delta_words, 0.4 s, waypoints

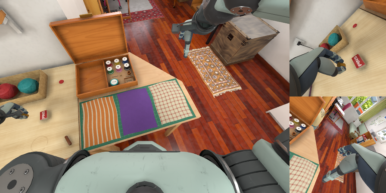R 146 298 373, 0 100 0, 0 0 100, 81, tips 13 -10 103, 18 89 104, 3 90 105, -11 90 102. L -560 521 180, 0 100 -1, 58 -1 -82, 11, tips 13 -25 104, 20 -47 106, 6 -50 106, -9 -36 48. Base. Head 0 62. Camera 1365, 0 88 47, 100 0 0

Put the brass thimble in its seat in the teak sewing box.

R tipaway 0 L right 107 up 4 away 116 cw 20 close 11t500491498i499504499m499506497r500501501 B500500500
